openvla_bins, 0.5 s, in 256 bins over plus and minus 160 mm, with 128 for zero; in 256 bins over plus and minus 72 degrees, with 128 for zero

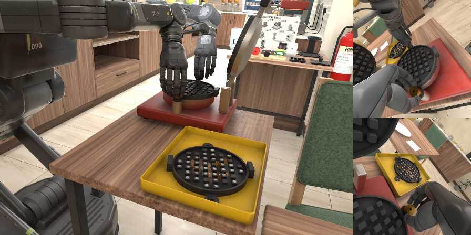R 4 -80 771, -4 91 42, 13 42 -90, 21, tips 15 27 124, 22 64 125, 4 63 125, -12 60 122, -28 61 109. L 83 -158 948, -4 91 42, 16 -40 90, 21, tips 17 -28 124, 22 -65 126, 4 -64 125, -13 -59 122, -27 -60 109. Base. Camera 1116, 5 -91 -42

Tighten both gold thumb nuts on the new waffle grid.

128 128 128 132 67 99 77 128 124 128 128 130 128 128 131 128 128 132 128 128 132 128 127 128 128 132 66 100 84 128 132 128 127 124 128 128 124 128 128 119 128 128 119 128 128 128 128
